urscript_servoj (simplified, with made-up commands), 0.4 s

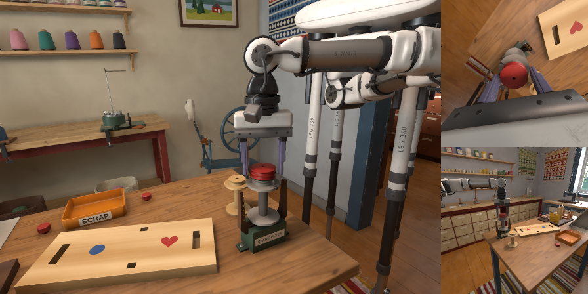R joints -56 104 84 107 75 92 -91, 709 4 185, -1 1 -100, 62 -78 -1, 62. Torso joints 638. Base. Camera 1096 280 385, -66 -69 -30, -71 70 -5
servoj([-0.9688, 1.8151, 1.4618, 1.8718, 1.3052, 1.6121, -1.5927])
rq_move(112)
set_torso([0.638])
set_base([0.000, 0.000, 0.0000])

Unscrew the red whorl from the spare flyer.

servoj([-0.9599, 1.7288, 1.3998, 1.8699, 1.3604, 1.6918, -0.6920])
set_base([0.000, 0.000, 0.0001])
